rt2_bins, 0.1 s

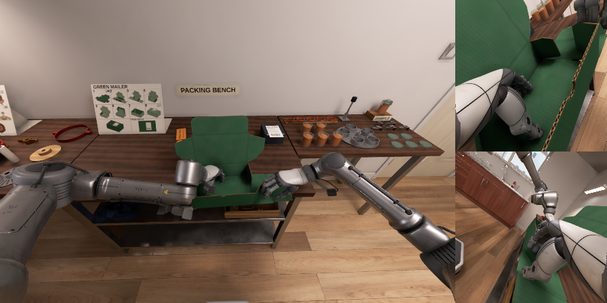R 506 -192 826, -2 43 -90, -4 90 43, 43, tips 14 21 134, 25 80 135, 6 80 136, -11 81 131. L 573 42 798, 2 0 -100, -87 50 -2, 85, tips 10 -1 133, 25 -101 136, 6 -103 135, -12 -102 131. Base. Camera 135 -4 1389, 75 -2 -66, -3 -100 0

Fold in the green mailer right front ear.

0 134 137 128 128 128 128 150 128 128 128 128 128 128 128 128 128 128 128 128 128 128 128 128 128 128 82 128 128 128 128 128 128 128 128 128 128 128 128 128 128 128
